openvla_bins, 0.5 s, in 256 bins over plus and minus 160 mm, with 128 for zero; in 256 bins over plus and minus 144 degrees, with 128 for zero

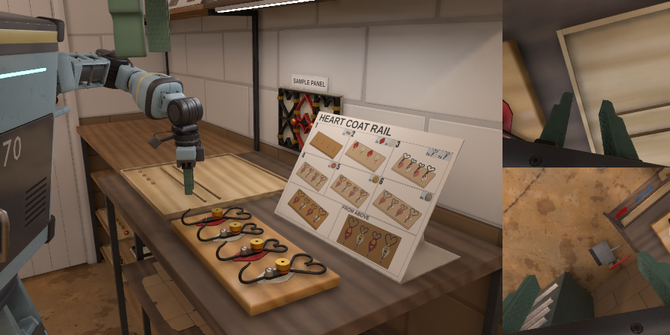R -87 -107 360, 2 96 29, -4 -29 96, 110. L -168 55 1173, 1 96 28, -6 -28 96, 31. Base. Camera 457, -2 -96 -29

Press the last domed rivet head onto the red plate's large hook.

128 128 128 128 128 128 255 104 107 215 128 140 131 72 128 128 128
